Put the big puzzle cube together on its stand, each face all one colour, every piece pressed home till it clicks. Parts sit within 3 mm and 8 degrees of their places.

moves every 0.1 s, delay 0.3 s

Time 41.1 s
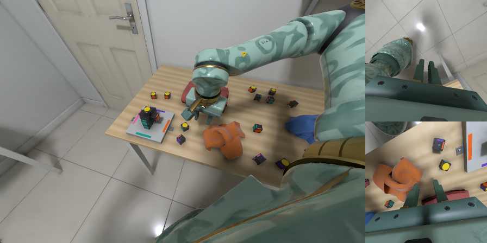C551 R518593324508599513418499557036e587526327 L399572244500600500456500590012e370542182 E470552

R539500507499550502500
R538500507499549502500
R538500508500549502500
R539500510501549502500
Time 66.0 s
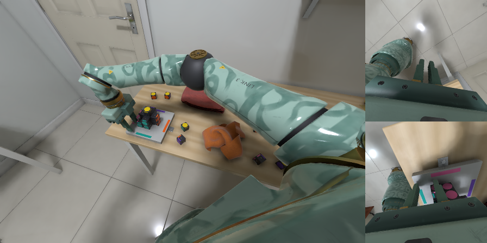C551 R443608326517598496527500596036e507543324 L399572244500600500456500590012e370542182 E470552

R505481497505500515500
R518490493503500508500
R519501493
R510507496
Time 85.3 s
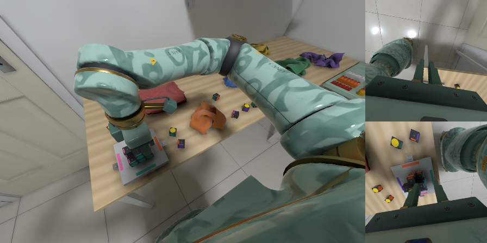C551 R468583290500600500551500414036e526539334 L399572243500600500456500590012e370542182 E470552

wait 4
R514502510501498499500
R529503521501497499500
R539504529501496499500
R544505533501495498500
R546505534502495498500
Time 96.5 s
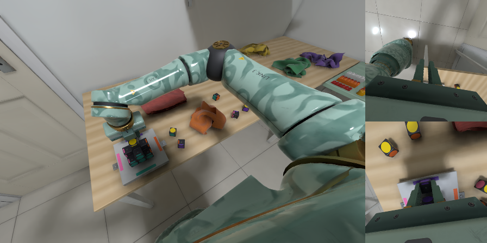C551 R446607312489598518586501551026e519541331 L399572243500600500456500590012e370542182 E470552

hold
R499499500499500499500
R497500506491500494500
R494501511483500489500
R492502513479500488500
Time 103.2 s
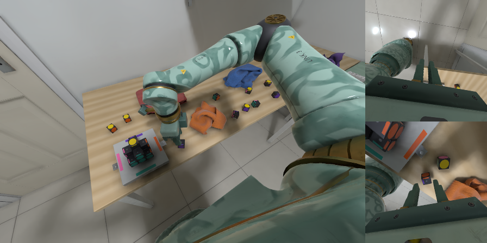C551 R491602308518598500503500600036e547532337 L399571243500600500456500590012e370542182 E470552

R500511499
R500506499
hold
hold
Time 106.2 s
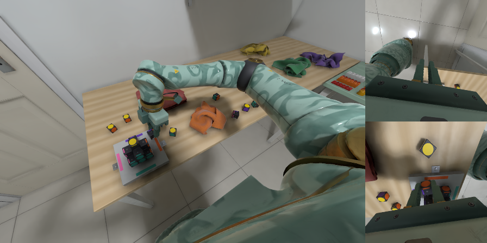C551 R466603314486599490557500418026e546555336 L399571243500600500456500590012e370542182 E470552

hold
hold
R498503497500500499500
R495506493
R493507492
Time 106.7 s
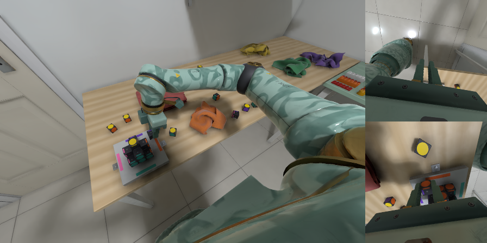C551 R466604314485598491551500414026e546556335 L399571243500600500456500590012e370542182 E470552

R493506493
R495503495
R498501497
R500500498
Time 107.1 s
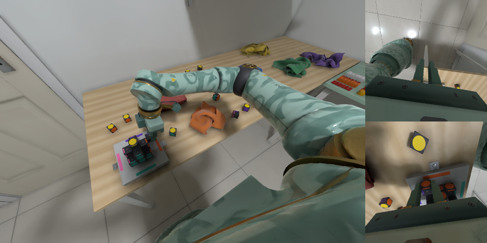C551 R464607311486599491551500414026e542558335 L399571243500600500456500590012e370542182 E470552

R500500499
hold
hold
R501500500500500500510
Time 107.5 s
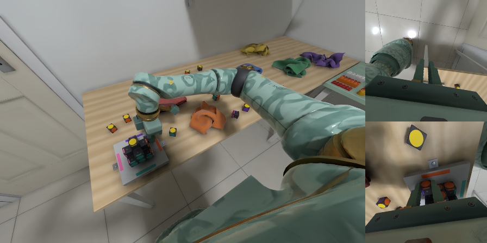C551 R463607311486599491551500414026e541558335 L399571243500600500456500590012e370542182 E470552

hold
hold
hold
R502499500
R511500506
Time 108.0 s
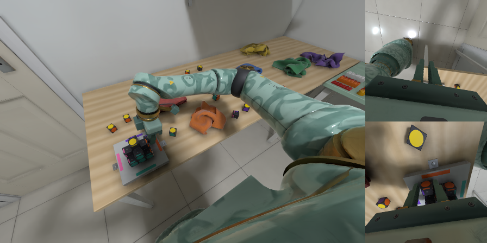C551 R463607311486599491551500414036e542558335 L399571243500600500456500590012e370542182 E470552

R519501511500500501500
R514501511
R503500508
R493500509
R488499511
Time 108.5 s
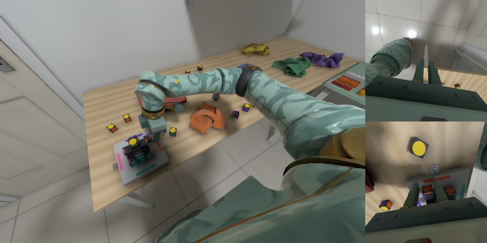C551 R468608314485598491551500414036e548558335 L399571243500600500456500590012e370542182 E470552

R488499506
R490499499
R491499494
R490499493
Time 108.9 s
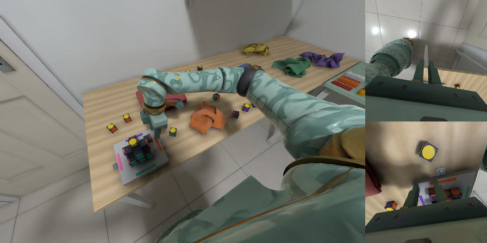C551 R465608318485598491551500414036e545558335 L399571243500600500456500590012e370542182 E470552

R491500494
R494500496
R498499498
R502496500501500499500
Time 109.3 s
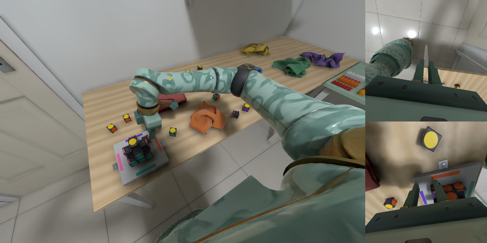C551 R460608316485598491551500414036e540558334 L399571243500600500456500590012e370542182 E470552

R503487502505500492500
R500480501508500485500
R489486495506500489500
R481497490
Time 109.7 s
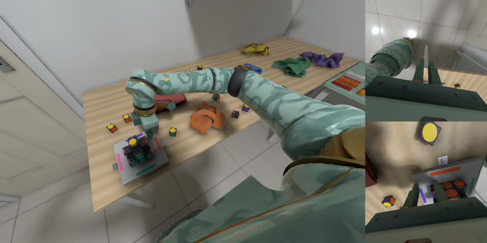C551 R460607315488599493551500414036e537554335 L399571243500600500456500590012e370542182 E470552

R487504493
R496507497
R500510498
R500513498
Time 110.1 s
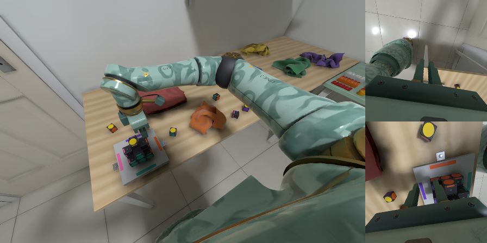C551 R455603313500600500551500414036e526549333 L399571243500600500456500590012e370542182 E470552

R500516499
R500517499
R500518499
R500515499
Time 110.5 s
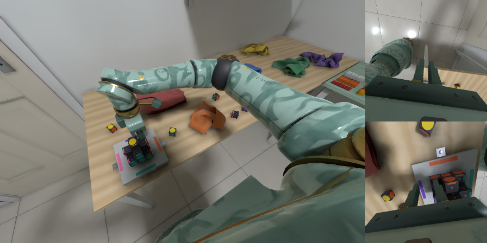C551 R454604313500600500551500414036e525550333 L399571244500600500456500590012e370542183 E470552

R501503499
R501488500
R501472500
R501461499
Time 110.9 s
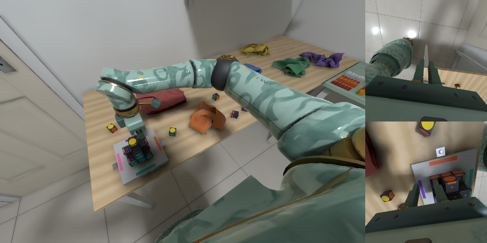C551 R454604313501600499551499414036e525550333 L399572244500600500456500590012e370542182 E470552

R501462499
R500466500
R500478500
R501490500
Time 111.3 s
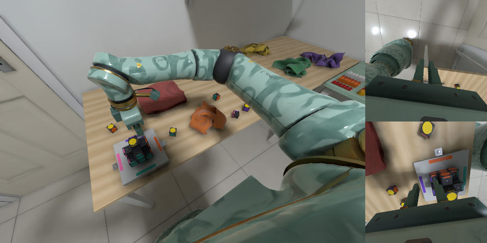C551 R454591313500600500551500414036e525541333 L399571243500600500456500590012e370542182 E470552

hold
hold
hold
R516502505500496500500
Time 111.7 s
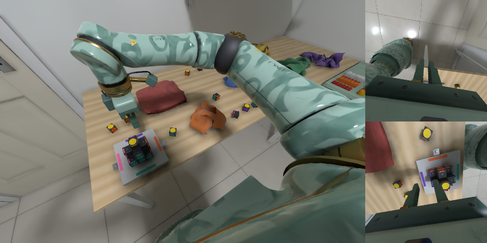C551 R455583313500600500551500414036e525537333 L399571243500600500456500590012e370542182 E470552

R533503510500493501500
R544504514499491502500
R550505516498489501500
R552506517498488501500
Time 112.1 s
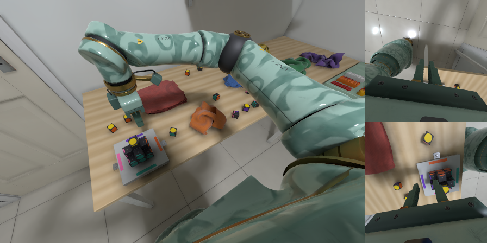C551 R462584316499600500556501417036e533537335 L399571243500600500456500590012e370542182 E470552

R552506517499489501500
R553506517499489501500
R554506517498489501500
R553505516498489501500
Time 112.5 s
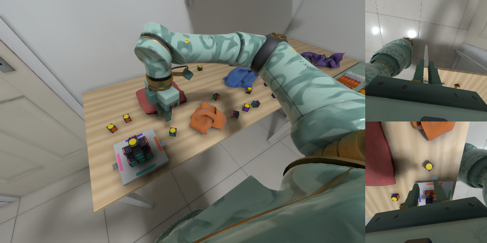C551 R483587324496600497569500427036e558539337 L399571243500600500456500590012e370542182 E470552

R553505517498489501500
R552505517498489500500
R552506517498489500500
R552505517498489501500
